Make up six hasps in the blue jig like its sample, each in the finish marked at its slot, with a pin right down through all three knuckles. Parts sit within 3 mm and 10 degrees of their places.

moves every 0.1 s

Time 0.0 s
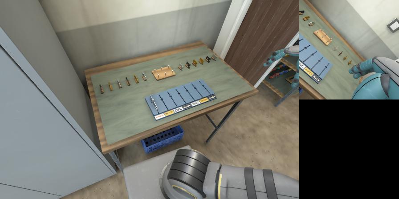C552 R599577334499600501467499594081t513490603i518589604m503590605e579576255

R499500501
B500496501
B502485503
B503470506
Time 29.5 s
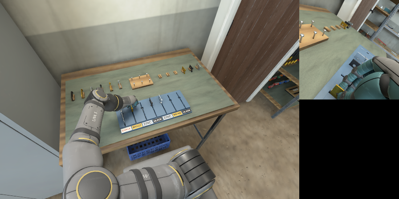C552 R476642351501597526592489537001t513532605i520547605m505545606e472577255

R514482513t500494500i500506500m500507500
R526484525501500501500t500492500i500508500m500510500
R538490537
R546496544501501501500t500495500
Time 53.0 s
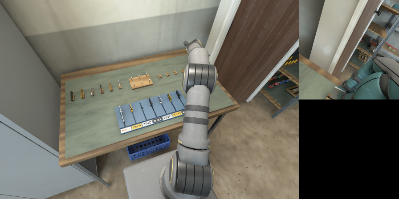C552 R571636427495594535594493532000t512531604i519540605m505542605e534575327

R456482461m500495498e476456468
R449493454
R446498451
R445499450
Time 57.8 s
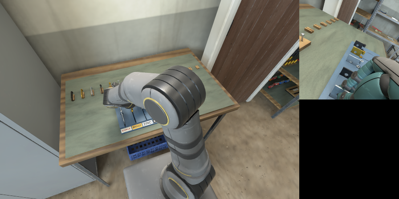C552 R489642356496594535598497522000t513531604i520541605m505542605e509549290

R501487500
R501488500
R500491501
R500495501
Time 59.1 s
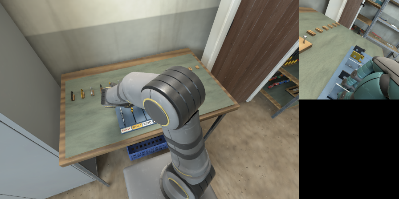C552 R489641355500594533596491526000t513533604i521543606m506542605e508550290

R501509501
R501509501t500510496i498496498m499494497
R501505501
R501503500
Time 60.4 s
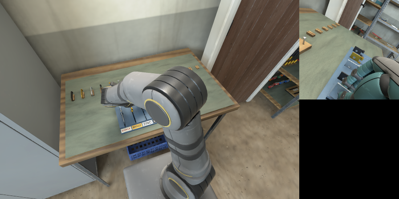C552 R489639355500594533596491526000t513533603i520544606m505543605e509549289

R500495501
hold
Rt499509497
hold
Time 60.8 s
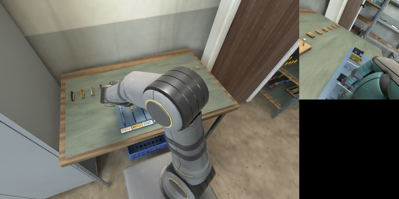C552 R489639356500594533596491526000t513533603i520544606m505543605e509549289

hold
R499501501497498494500
R498502501495495489500
R498503501496495489500
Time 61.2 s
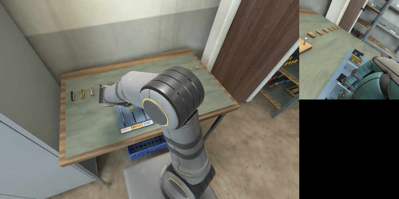C552 R489639356505595530595486529000t513533604i520544606m505543605e508550290

R499504500
R500506500
R500508500
R500510500
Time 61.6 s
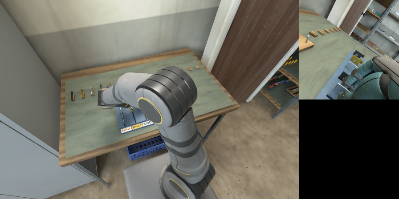C552 R489641355509595529593482531000t513533604i520544606m505543605e506551291

R501509501
R501509501
R501508501
hold
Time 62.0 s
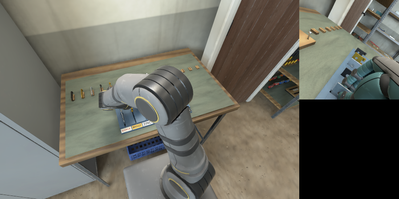C552 R489644356509595529593482531000t513533604i520543606m505542605e504552293

hold
hold
Rt499507498i500496499m500495498
R501501501t500502499i500499499m500498499
R501500501t500499500i500501500m500501500
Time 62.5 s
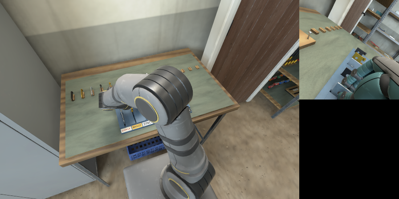C552 R488644356508595529593482531000t513532604i520543605m505542605e504552293

R501498501t500499500i500502500m500502500
R501490501t500499500i500502500m500503500
R500482502499498500500t500498500i499503500m500503500
R498477507498492499500t500494500i499507500m500507500
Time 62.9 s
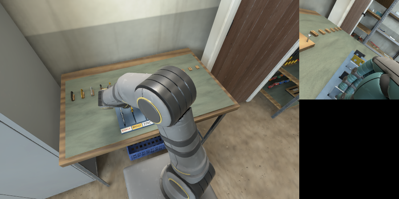C552 R489640356508595529593482532003t513530604i520546605m505546605e505551292

R495477512496486499500t500491500i500510500m500510500
R493483517495481498500t500493500m500509500
R491489520494477498500t500497500
R491494521494476498500
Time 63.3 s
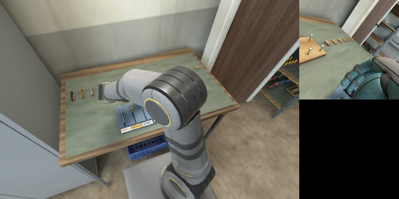C552 R486635361505597525584483552020t513523604i520555605m505555605e509549289

R491495522494475498500
R491496522494475498500
R491497522494475498500
R491497522494475499500
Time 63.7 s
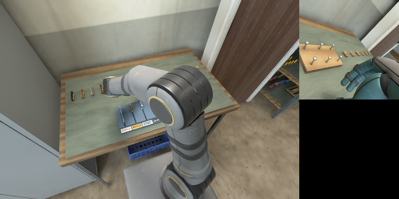C552 R483634367501598519566485574020t513523604i520556605m505555605e511549289

R490497522494475499500
R490497521494475499500
R490497521494475498500
R490497522494475498500
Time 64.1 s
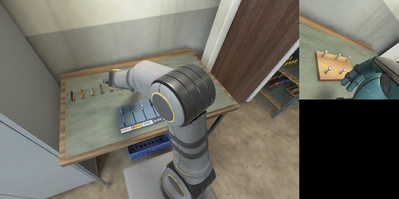C552 R479633374498599512543490590020t513523604i520556605m505556605e512549290

R491497522494475498500
R491497522494475498500
R490497522494475499500
R490497522494475499500
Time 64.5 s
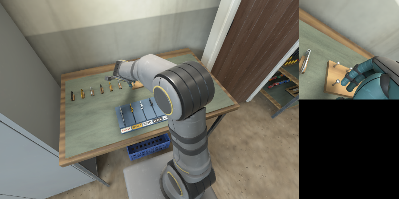C552 R476633380498600504517496599020t513523604i520556605m505556605e513550294

R490497522494475499500
R490497521494475498500
R491497519495476498500
R494498514497482499500
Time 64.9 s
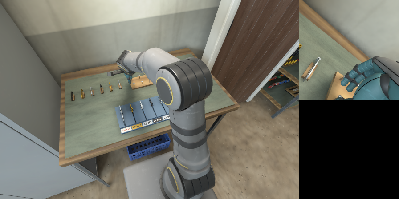C552 R473632386500600498493502600020t513523604i520556605m505556605e515552300

hold
hold
hold
hold
hold
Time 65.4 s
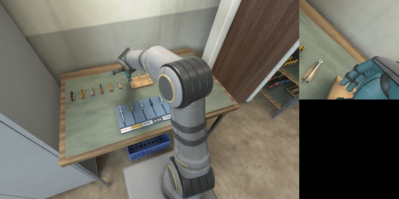C552 R472632388501600497484503599020t513523604i520556605m505556605e516553302

R497500504499492499500
R494500507499484499500
R492501509499478499500e515508518
R492502509500475499500
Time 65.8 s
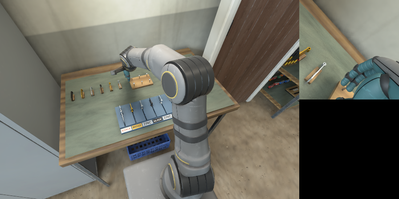C552 R471632390503600496468504595020t513523604i520556605m505556605e518554305

R492502507501474500500
R492502506502474500500
R492502504503475501500
R493503503504475501500
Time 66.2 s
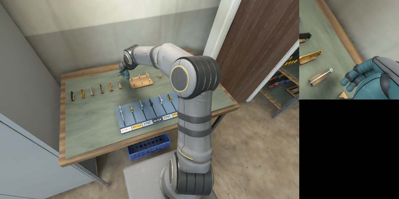C552 R468633391504600499446503584020t513523604i520556605m505556605e523557310

R493503502504475501500
R493504501505474501500
R493504500505474501500
R493505499505474501500
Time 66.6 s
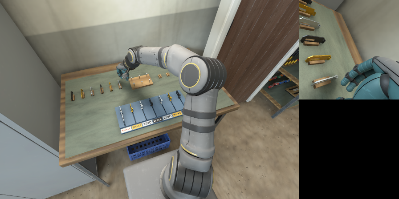C552 R466634392503600506422499563020t513523604i520556605m505556605e530561315

R493504499505475501500
R494504499505475501500
R494505499505475501500
R494505500505475501500
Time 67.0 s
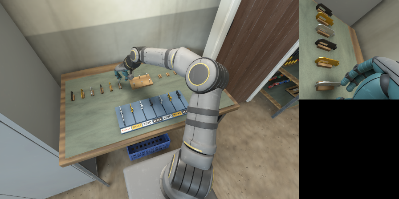C552 R463636392500599511408496539020t513523604i520556605m505556605e536567320

R493505499505475501500
R494505500505475501500
R494505499505474501500
R494505499505474501500
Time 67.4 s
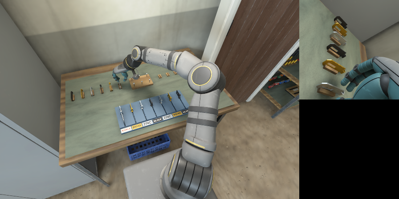C552 R461638392495599516401494511020t513523604i520556605m505556605e540575326

R494505499505475501500
R494505499505475501500
R494505500505476501500
R494505500505477501500
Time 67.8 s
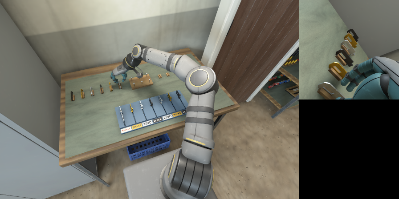C552 R459639391489597520402493483020t513523604i520556605m505556605e540583330

R495504500504481501500
R497503499503486501500
hold
R500500499501496500500
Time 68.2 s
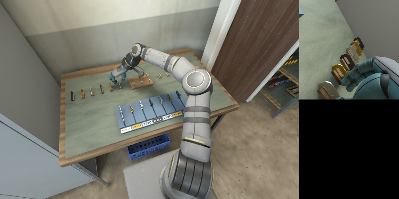C552 R458640391486597521405493468020t513523604i520556605m505556605e538588332

R500500500
hold
hold
R499504500t500502501i500497500m500498500
R498508500t500504501i500494500m500495500
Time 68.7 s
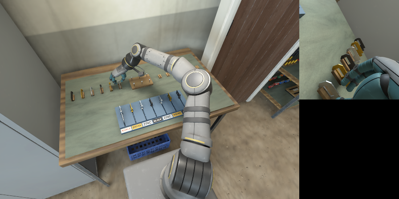C552 R457641391486597521406493468019t513523604i520555605m505555605e538588333

R498511500t500504500
R499511500t500506500i500494500m500495500
Rt500506500i500494500m500495500
R500504500i500494500m500495500
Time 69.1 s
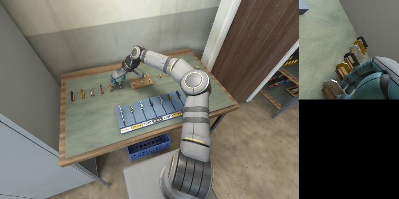C552 R457644391486597521406493468007t513529605i520548606m505549605e537589333

Rt500505500i500494500m500495500
Rt500506500m500495500
Rt500504499i499498499m500499500
R500498500t500505498i499496498m500499499
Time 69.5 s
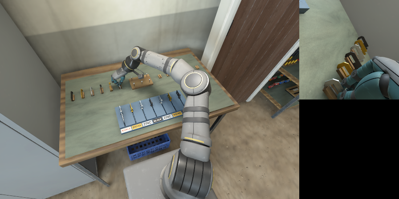C552 R457645391486597521406493468000t513532605i521544606m505545606e537590333

R500492500t501509496i498495498m500497498
R501484500t501512495m499496497
R508472495i499497498
R517465489t502513495i499495498m499496498
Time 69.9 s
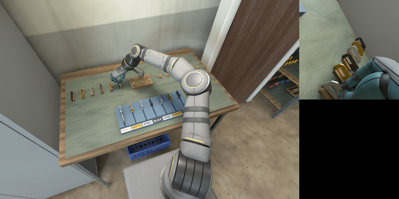C552 R457642391486597521406493468000t512533604i520542605m505544604e538588332

R532470479t502513496e535477481
R545481470e548479474
R554492463
R557497460
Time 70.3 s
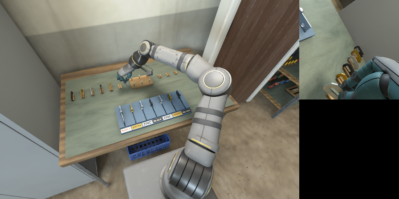C552 R469633383486597522406493468000t511533605i520541605m505544605e551581325

R558499459
R558499459
R559499460
R559500460
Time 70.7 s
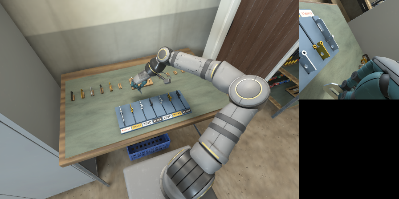C552 R488633370486597522406493468000t511533605i520541605m505545605e566576311

R558500460
R558500460
R555501461t503513495i499498499m500494497
R550504465
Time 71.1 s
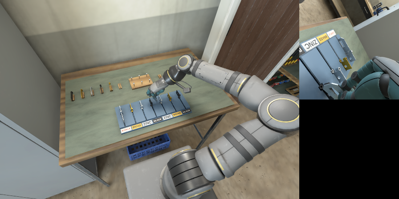C552 R506633357486597522406493468000t511533605i520541605m505544605e577575293

R537509474
R524514484
R512512492
hold
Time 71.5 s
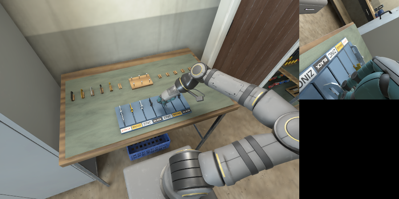C552 R516636351486597521406493468000t511533605i519541605m505544605e581577284

hold
hold
hold
R500501501500505500500
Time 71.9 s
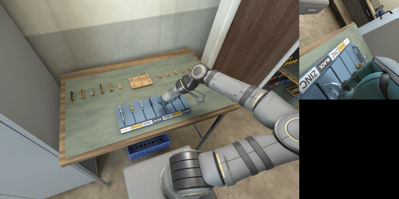C552 R516637350486597521406493468000t512533605i519541605m505544605e581577283

R499503501499511501500
R498503501499515501500
R498504501499516501500
R499504501500512501500
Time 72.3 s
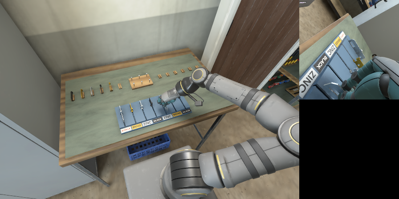C552 R516638350488597522402492483000t512533605i519541605m505544605e581576280

R499505501
R500507501
R500508500
R500509500t504513495i500498499
